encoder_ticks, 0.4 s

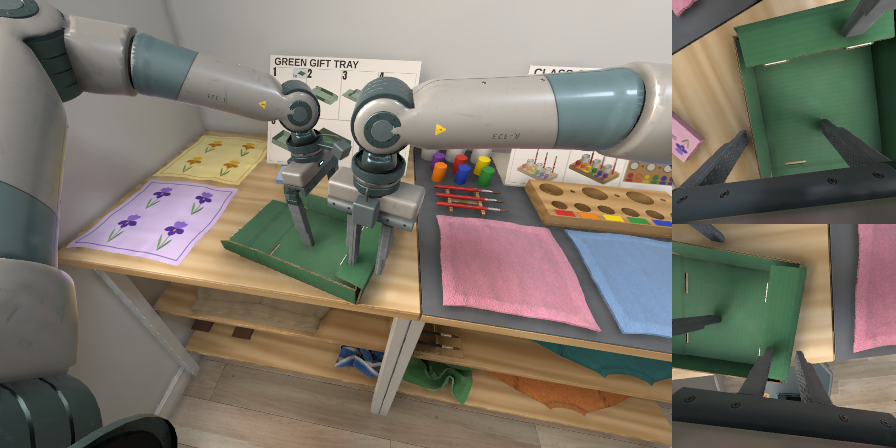R joints 105 5 -92 107 -76 84 -74, 459 91 64, 1 1 -100, -10 -99 -1, 38. L joints 119 43 -125 110 -72 62 139, 580 222 20, 5 -14 -99, -99 13 -6, 127. Torso joints 498. Base. Head 20 42. Camera 131 29 450, 70 25 -67, 34 -94 0
3247,2110,997,3265,1180,3009,1211,38,3406,2538,629,3298,1234,2758,3625,127,498,0,0,2048,2276,2526

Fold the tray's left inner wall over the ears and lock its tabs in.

3238,2104,984,3265,1166,3005,1216,27,3401,2548,619,3319,1195,2726,3649,128,497,0,0,2048,2275,2525
